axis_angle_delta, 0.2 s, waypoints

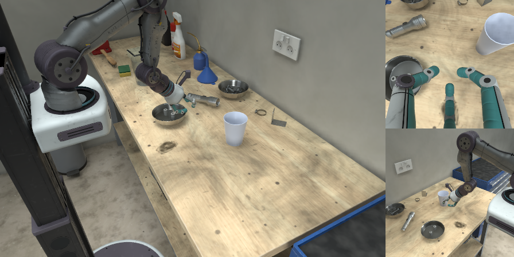R 443 84 151, 64 14 -76, -23 -90 -36, 31, tips 0 -26 122, 18 10 122, -18 10 122. Camera 63 -764 711, 34 74 -58, 90 -44 -3

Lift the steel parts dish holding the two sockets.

position: -0.8 4.3 -4.2; rotation: 0.17 -0.06 0.98 5.6; gripper: 3.6; thumb: 0.0 0.1 0.1; index: 0.4 0.3 0.2; middle: -0.4 0.3 0.2
